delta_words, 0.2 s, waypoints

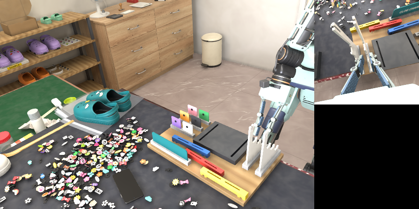R 307 642 750, -38 84 -38, -70 0 71, 21. Base. Camera 771, -6 54 84, 99 11 0

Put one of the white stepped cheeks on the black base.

R left 11 down 26 near 9 tipaway 0 B500500500
